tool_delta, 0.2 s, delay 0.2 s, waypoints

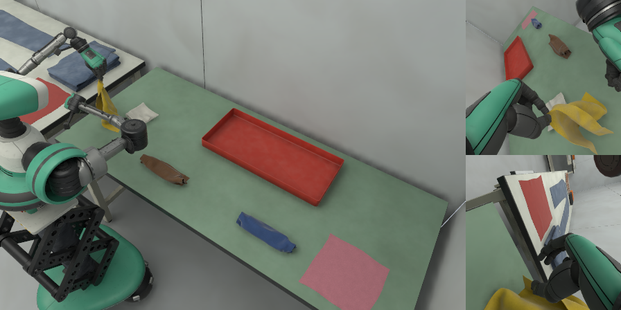R -677 1130 1239, 19 82 54, -91 -7 41, 36, tips 15 21 124, 24 72 125, 6 72 125, -10 40 66, -21 39 59. L -594 1023 1351, 8 99 10, -81 0 59, 0, tips 16 -41 122, 17 -55 124, 7 -45 63, -10 -43 56, -22 -42 51. Base. Camera 1274, 2 76 65, 100 -3 0

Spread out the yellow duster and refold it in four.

R492502537498482497499t500500500i500500500m500500500r500500499l501500500 L500500500t504468483i506532481m500500500r500500500l500500500 B501500500
